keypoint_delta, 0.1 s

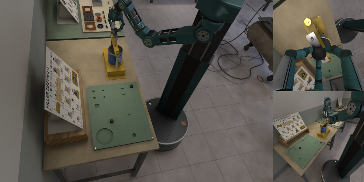R -34 874 1161, 0 100 0, 72 0 -69, 38, tips 0 -26 152, 25 14 152, -23 13 152. Base. Camera 1974, 11 80 59, 99 -13 0

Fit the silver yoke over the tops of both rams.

R501506500510499490488499511t500517493i479488490m520488490
